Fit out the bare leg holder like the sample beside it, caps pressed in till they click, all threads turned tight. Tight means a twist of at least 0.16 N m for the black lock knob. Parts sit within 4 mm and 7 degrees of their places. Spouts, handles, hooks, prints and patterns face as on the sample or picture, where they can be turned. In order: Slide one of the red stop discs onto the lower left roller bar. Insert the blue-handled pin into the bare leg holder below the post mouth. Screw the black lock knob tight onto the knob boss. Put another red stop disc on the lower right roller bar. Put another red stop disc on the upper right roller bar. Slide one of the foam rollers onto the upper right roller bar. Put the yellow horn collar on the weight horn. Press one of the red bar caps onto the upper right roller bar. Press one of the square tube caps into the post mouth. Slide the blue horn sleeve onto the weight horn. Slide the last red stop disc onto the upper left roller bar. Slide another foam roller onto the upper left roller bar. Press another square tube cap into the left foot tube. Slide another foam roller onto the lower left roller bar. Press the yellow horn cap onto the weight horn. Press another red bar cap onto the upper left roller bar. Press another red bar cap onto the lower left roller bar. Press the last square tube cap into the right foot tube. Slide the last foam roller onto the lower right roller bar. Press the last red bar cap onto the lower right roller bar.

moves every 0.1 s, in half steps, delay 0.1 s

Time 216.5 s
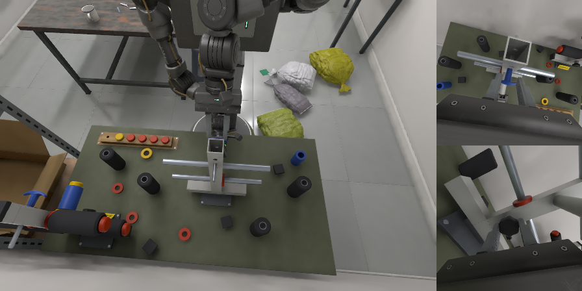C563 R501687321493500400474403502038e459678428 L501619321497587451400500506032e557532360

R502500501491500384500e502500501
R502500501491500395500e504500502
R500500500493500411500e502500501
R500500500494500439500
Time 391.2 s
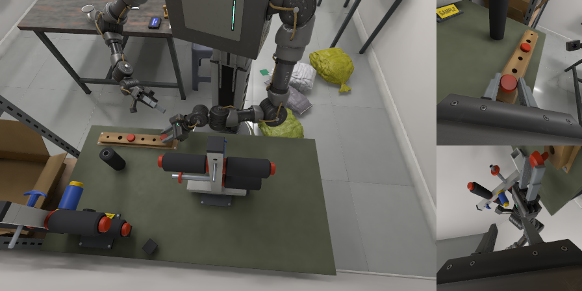C563 R439675388575490435533591525052e372647489 L438701367418555483479499598036e559675384

L579478471513474516500
L604476462520466521500e605506545
L619476457522462526500
L628474457525462529500
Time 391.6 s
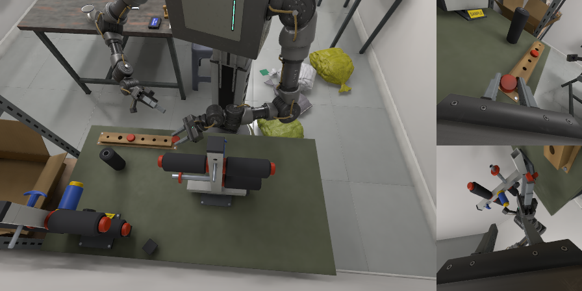C563 R439675388575490435533591525052e372647489 L455697361416548473462485591036e574676389

L629474458524462531500
L629474458523462533500
L632474456522464535500
L631472458524466538500
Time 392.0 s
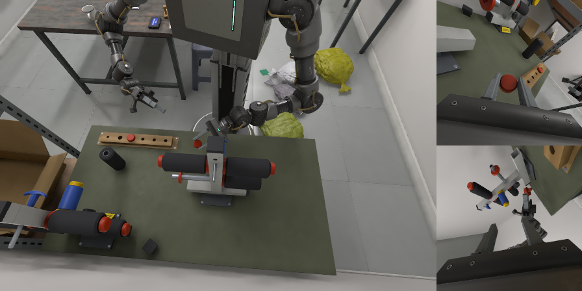C563 R439675388575490435533591525052e372647489 L481692352416535458446460575036e598672399

L629472458523468539500
L630472456523468539500
L629470453522470541500
L628470450521472543500
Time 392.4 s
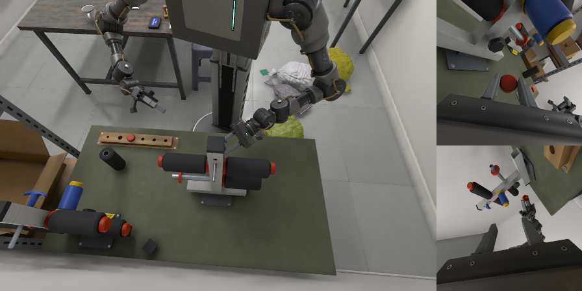C563 R439675388575490435533591525052e372647489 L508686344419521445446435554036e618661408

L626472445521474543500
L621472437521478545500
L615474428520478547500
L602476414520480547500
